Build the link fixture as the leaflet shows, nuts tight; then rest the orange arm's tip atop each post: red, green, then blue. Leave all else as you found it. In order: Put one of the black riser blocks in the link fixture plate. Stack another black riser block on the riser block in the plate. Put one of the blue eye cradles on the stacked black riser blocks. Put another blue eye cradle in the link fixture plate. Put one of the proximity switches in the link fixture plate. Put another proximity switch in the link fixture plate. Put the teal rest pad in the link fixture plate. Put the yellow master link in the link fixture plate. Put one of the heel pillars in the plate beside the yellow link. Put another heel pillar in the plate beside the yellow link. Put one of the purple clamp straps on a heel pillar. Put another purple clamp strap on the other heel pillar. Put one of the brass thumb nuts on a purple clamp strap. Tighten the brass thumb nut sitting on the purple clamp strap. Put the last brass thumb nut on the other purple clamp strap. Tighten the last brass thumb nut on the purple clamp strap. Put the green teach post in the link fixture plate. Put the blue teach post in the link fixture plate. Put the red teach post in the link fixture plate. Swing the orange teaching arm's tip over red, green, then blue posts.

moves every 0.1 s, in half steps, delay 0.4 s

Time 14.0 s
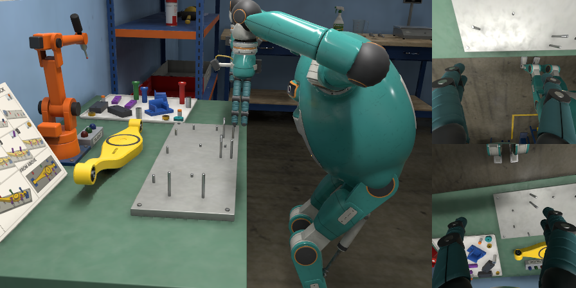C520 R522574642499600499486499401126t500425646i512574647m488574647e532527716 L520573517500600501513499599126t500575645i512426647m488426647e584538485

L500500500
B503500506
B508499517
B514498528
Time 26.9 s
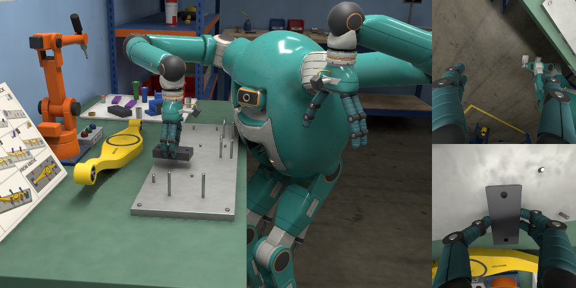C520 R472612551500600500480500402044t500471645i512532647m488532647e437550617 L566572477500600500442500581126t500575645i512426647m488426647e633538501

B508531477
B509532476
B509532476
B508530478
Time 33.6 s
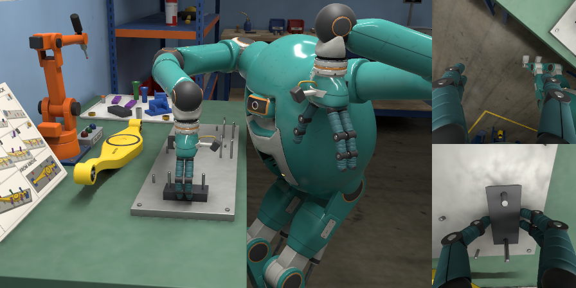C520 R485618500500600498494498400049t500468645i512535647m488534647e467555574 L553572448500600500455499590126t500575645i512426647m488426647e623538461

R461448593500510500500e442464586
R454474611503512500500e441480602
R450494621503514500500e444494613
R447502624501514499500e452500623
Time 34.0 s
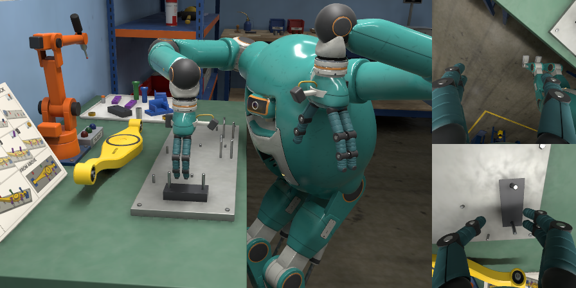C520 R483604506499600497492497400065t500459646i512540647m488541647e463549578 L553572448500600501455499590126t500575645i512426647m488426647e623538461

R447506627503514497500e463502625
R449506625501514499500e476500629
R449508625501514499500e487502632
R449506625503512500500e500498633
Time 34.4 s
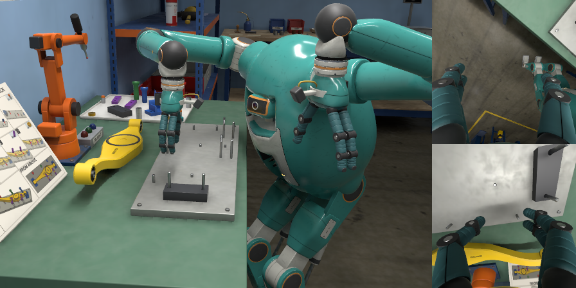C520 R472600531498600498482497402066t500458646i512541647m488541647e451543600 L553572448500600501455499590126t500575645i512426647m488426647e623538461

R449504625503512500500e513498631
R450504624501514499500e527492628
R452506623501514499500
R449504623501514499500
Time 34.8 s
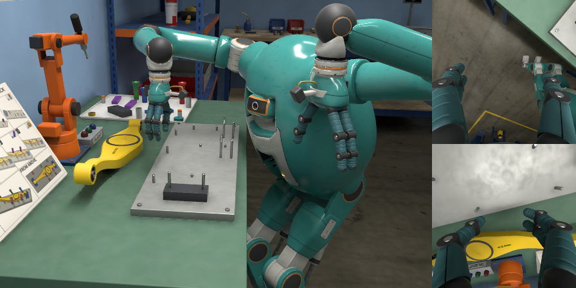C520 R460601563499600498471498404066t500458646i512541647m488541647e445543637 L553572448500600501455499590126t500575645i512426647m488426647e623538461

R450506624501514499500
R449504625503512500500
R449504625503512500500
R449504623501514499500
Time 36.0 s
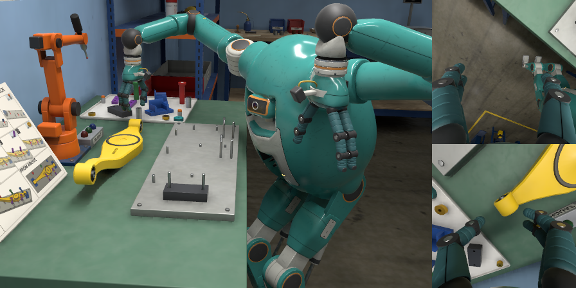C520 R427604642500600499444499417066t500458646i512541647m488541647e479535694 L553572448500600500455499590126t500575645i512426647m488426647e623538461

R440504620501512501500
R443508606503512500500
R451512592503510500500
R466512562501508501500
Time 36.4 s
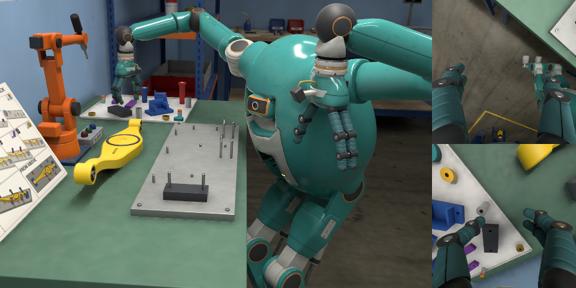C520 R416605670500600499436499423066t500458646i512541647m488541647e485533696 L553572448500600500455499590126t500575645i512426647m488426647e623538461

R481510534
R493506513
R497502500
R499500499500500500500
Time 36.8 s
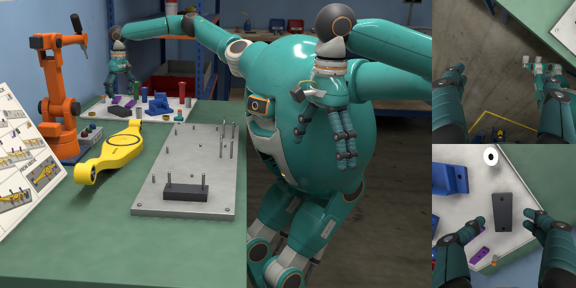C520 R404607692500600499430500429066t500458646i512541647m488541647e479537694 L553572448500600500455499590126t500575645i512426647m488426647e623538461

R499500499
hold
hold
hold
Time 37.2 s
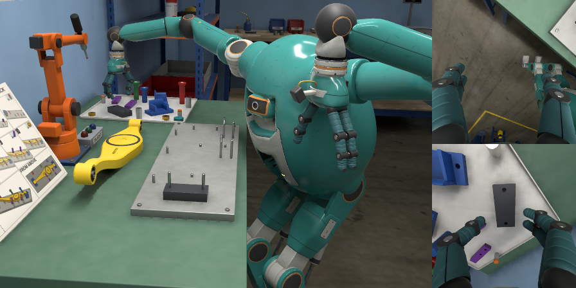C520 R403608695500600500429500430066t500458646i512541647m488541647e477539693 L553572448500600500455499590126t500575645i512426647m488426647e623538461

R499518499
R499538499
R499558499
R499566499
R500554500
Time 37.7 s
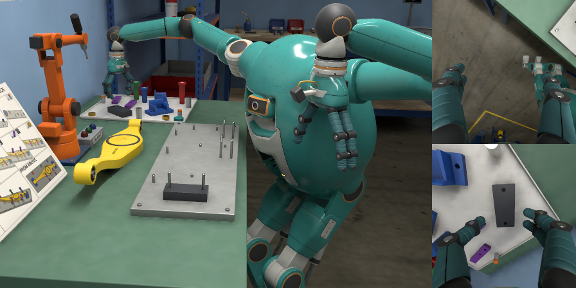C520 R402608695500600500429499430066t500458646i512541647m488541647e477539693 L553572448500600500455499590126t500575645i512426647m488426647e623538461

R500532500
R500514500
R500508500
hold
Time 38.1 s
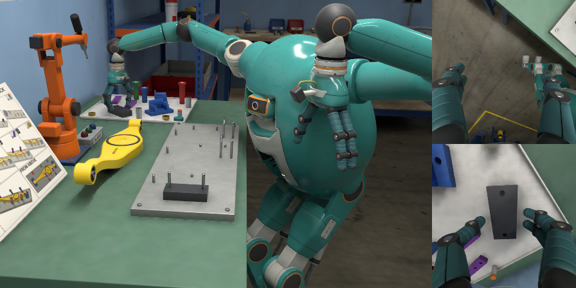C520 R402621694500600500429500430066t500458646i512541647m488541647e475542692 L553572448500600500455499590126t500575645i512426647m488426647e623538461

hold
hold
R500500500t500508500i500492500m500492500
R500502500t500512500i500488500m500488500
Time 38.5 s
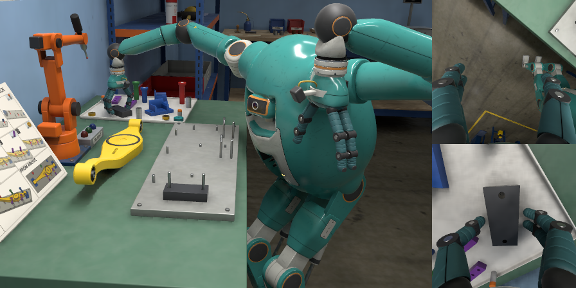C520 R402624695500600500429500430066t500458646i512541647m488541647e474544692 L553572448500600500455499590126t500575645i512426647m488426647e623538461

Rt500512500i500488500m500488500
Rt500503499i500497499m500497499
Rt500510497i500493498m500493498
Rt500521493i500485496m500486496
R500498500t500527491i500480495m500481495
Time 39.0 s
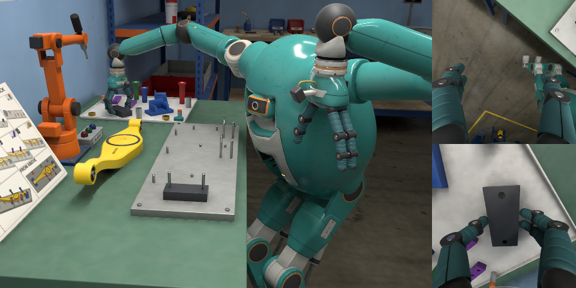C520 R402624695500600500429500430050t500466646i512533647m488534647e474544692 L553572448500600500455499590126t500575645i512426647m488426647e623538461

R503484497m500481495
R505464491500498500500t500527491i500478494m500478494
R514438474500496500500
R523418456500496500500
R538426431500494500500
R551446410500490500500
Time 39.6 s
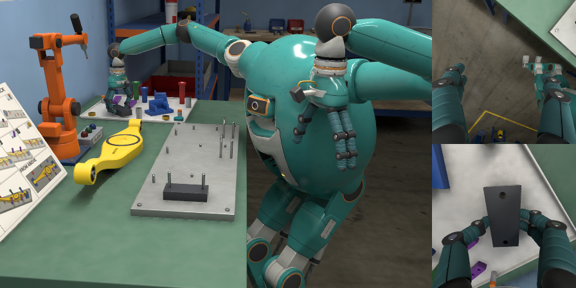C520 R402622694500600500429500430044t500470645i512531646m488531646e474543692 L553572448500600500455500590126t500575645i512426647m488426647e623538461

R557470394500488497500
R557484383499488499500
R556492379499488499500
R553492376499486499500
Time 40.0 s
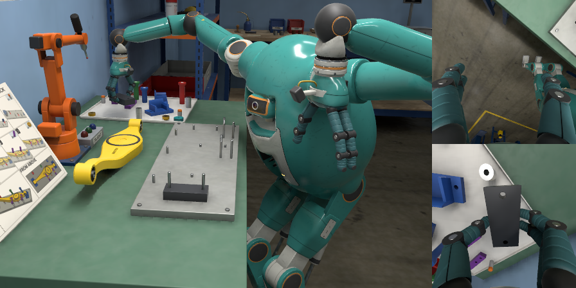C520 R409608682499600500432500426044t500470645i512531646m488531646e481536695 L553572448500600500455500590126t500575645i512426647m488426647e623538461

R551494375499486499500
R550494376500486500500
R551492375499486499500
R551492372499488499500e440526459
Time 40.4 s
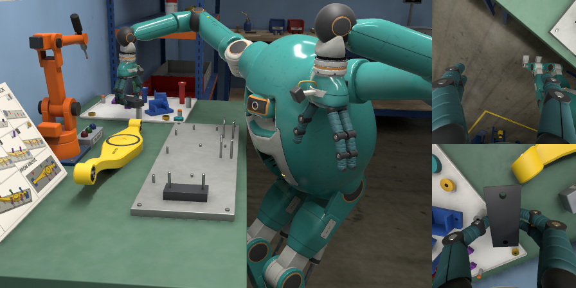C520 R422604656500600500440500420044t500470645i512531646m488531646e484533696 L553572448500600500455500590126t500575645i512426647m488426647e623538461

R550494373499488499500
R550492373500486500500
R550494379500486500500
R550492376499486499500e430526408
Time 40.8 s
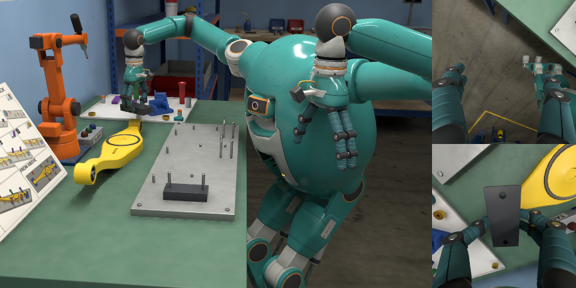C520 R433603629500600500448500414044t500470645i512531646m488531646e476537692 L553572448500600500455500590126t500575645i512426647m488426647e623538461

R551492375499488499500e436520394
R551492375500488500500e442520381
R550494376500486500500e454518375
R548492377497486500500e469508370
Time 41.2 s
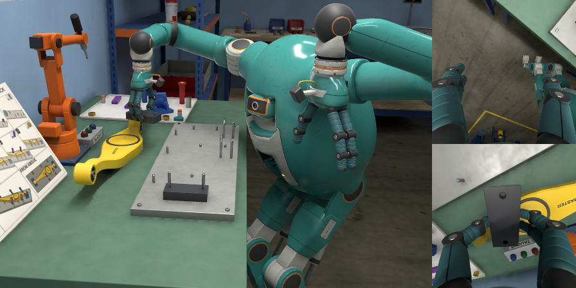C520 R444602601500600500457500410044t500470645i512531646m488531646e460544677 L553572448500600500455500590126t500575645i512426647m488426647e623538461

R551492377497488500500e482506366
R551492377500488500500e493504366
R553494376500486500500e506502364
R550492376497486500500e519496371
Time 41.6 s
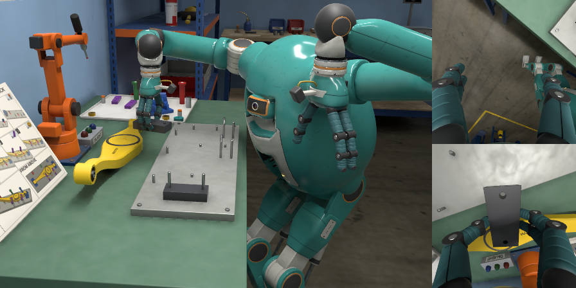C520 R455600573500600500467500406044t500470645i512531646m488531646e447548650 L553572448500600500455500590126t500575645i512426647m488426647e623538461

R551492375497488500500e531492372
R551492375497488500500
R551494377499486501500
R550494379499486501500
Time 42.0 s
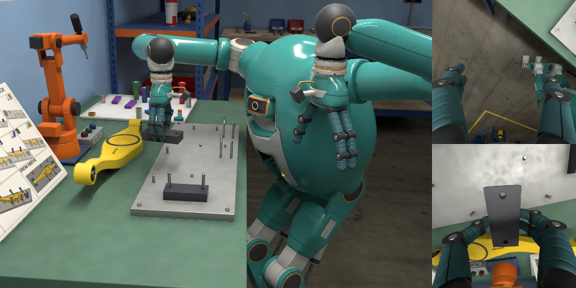C520 R467599545500600501476501403044t500470645i512531646m488531646e445549620 L553572448500600500455500590126t500575645i512426647m488426647e623538461

R544498390497488500500
R538506409497490500500
R524510440
R511510469497496500500
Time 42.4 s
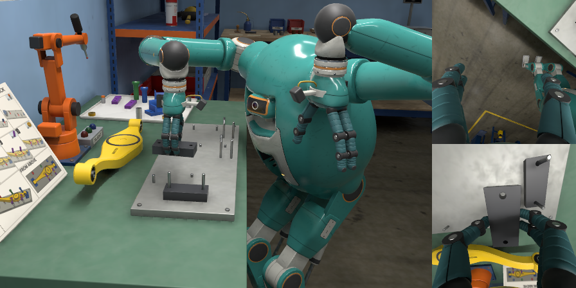C520 R478598518500600501486501401044t500470645i512531646m488531646e454548592 L553572448500600500455500590126t500575645i512426647m488426647e623538461

R501506487
hold
hold
hold
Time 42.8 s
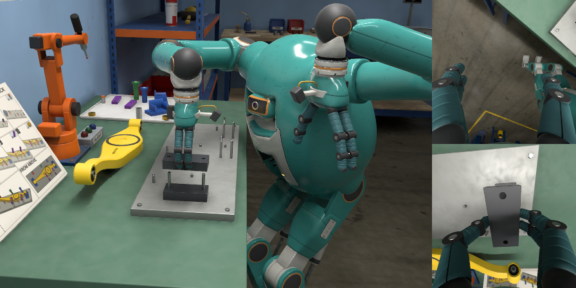C520 R485600500500600501492501400044t500470645i512531646m488531646e468549573 L553572448500600500455500590126t500575645i512426647m488426647e623538461

hold
R500500500
R499504501
R499508501
R499508501
R500508500
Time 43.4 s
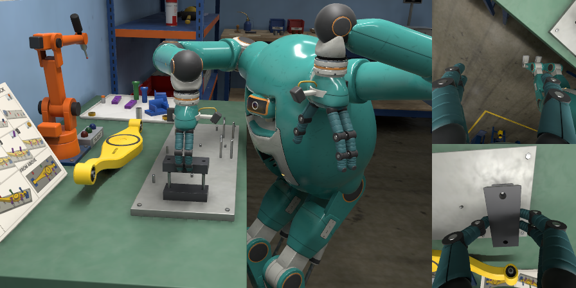C520 R485601499500600500493500400044t500470645i512531646m488531646e469550572 L553572448500600500455499590126t500575645i512426647m488426647e623538461

R500508500e497498506
R501508501
R500506500
R500508500
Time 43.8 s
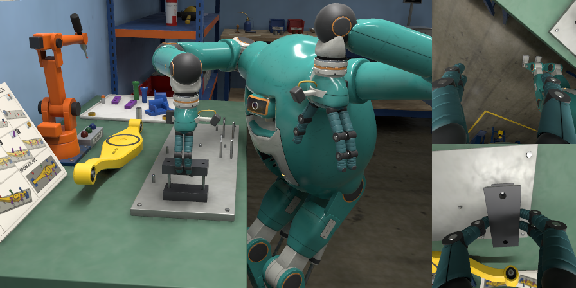C520 R485602500500600500493500400044t500470645i512531646m488531646e468551573 L553572448500600500455499590126t500575645i512426647m488426647e623538461

R500508500
R499506501
hold
hold
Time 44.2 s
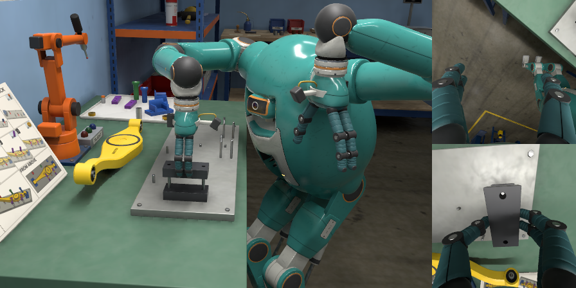C520 R485604500500600500493500400044t500470645i512531646m488531646e468551573 L553572448500600500455499590126t500575645i512426647m488426647e623538461

hold
R500508500
R500520500
R500530500
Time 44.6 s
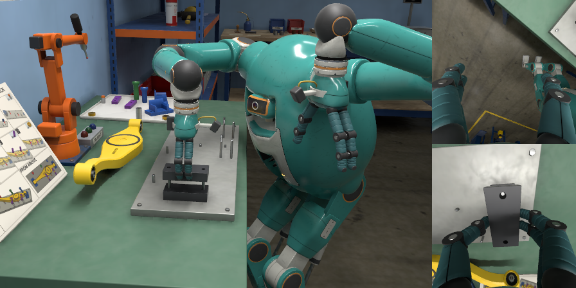C520 R485606500500600500493500400044t500470645i512531646m488531646e468552573 L553572448500600500455499590126t500575645i512426647m488426647e623538461

R500534500499500499500
R500524500
R500512500
R500504500
hold
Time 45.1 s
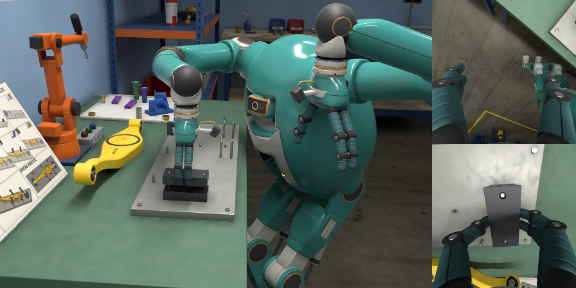C520 R485610500500600500493500400044t500470645i512531646m488531646e468554573 L553572448500600500455499590126t500575645i512426647m488426647e623538461

hold
Rt500514497i500488498m500489498
Rt500500501i500499500m500499500
Rt500499500i500501500m500501500
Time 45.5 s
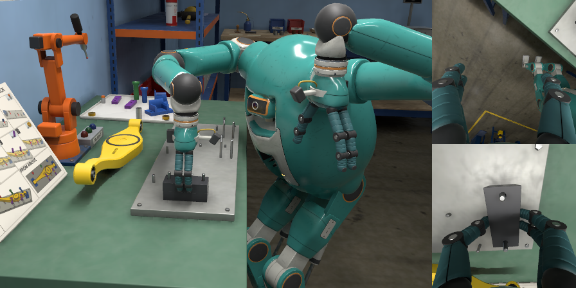C520 R485614500501600499493499400046t500469645i512531647m488531646e468557573 L553572448500600500455499590126t500575645i512426647m488426647e623538461

R500496500t500498500i500503500m500503500
R499478501t500497499i500504500m500504500
R499458507500504500500t500492500i500508500m500508500
R494440533500518500500t500484500i500515500m500515500
R484434563500536500500t500484500i500514500m500514500e456462552
R475452595500554500500t500489500e439468580
R473480618503568500500e434488600
R471496631503574500500e437496614
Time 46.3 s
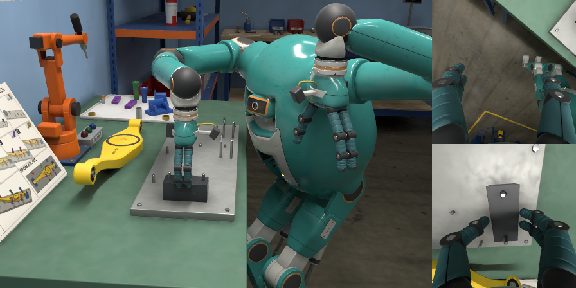C520 R485609500501600499491499400054t500465645i512536647m488536647e467554574 L553572448500600500455499590126t500575645i512426647m488426647e623538461

R470502635501576499500e446498623
R472504634501576499500
R472504634501576499500
R472504634501576499500
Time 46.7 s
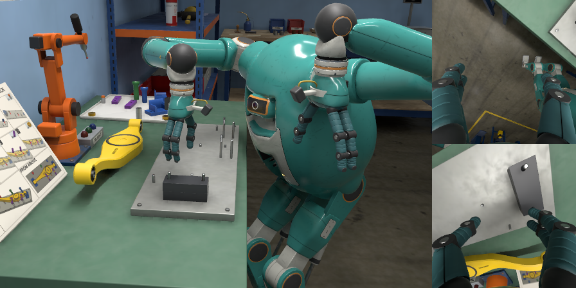C520 R481599519500600498455499411083t500449645i512549647m488549647e455548590 L553572448500600501455499590126t500575645i512426647m488426647e623538461

R470504635504578499500
R470504635504578499500e510484645
R472504634501576499500e528478647
R473504632501576499500
